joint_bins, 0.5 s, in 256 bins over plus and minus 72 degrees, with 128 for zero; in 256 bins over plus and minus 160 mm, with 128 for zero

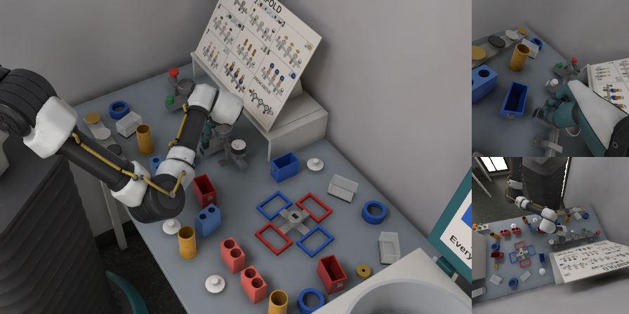R joints 4 41 98 67 -73 -45, 429 -357 78, 0 1 -100, 66 75 0, 0, tips 15 41 124, 24 49 125, 6 49 124, -10 40 65, -21 39 58. Torso joints 424. Base. Camera -556 -792 1186, 63 22 -74, 33 -94 0

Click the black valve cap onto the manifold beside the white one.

129 125 124 127 129 124 0 129 132 126 128 127 127 128 126 128 128 128 124 129 129 126 128 128 128 128
